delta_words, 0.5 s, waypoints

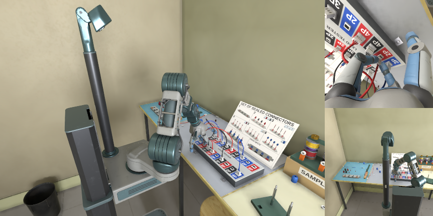R 229 653 938, 37 91 18, -42 -1 91, 8, tips 0 -13 157, 98 0 155, 0 14 157, -97 0 156. Base. Camera 731, -2 40 92, 100 5 0

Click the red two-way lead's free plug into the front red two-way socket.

R right 3 down 8 away 2 tipaway 0 close 8t500506497i500500500m500491496r499500500 B500500500
